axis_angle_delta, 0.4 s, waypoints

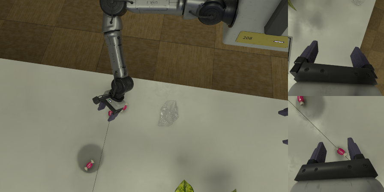R 398 -612 67, 50 -39 -78, -62 -79 0, 62. L 445 67 315, 3 -52 -85, -100 -8 2, 94. Base. Camera 795 -375 1160, -42 -7 -91, -16 99 0

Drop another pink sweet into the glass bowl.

right position: -1.6 0.1 -1.4; rotation: 0.00 0.00 1.00 0.5
left position: 0.0 0.0 0.0
